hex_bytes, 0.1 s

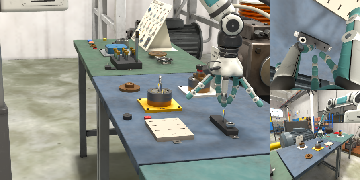R 300 450 1393, 0 100 0, 27 0 96, 25, tips 0 -21 147, 113 -37 129, 12 17 147, -12 16 147, -111 -36 131. Base. Camera 542, 1 29 96, 100 -2 0

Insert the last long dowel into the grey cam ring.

8007FF804800800800D63800800800800800800800800800800800800800800800800800800
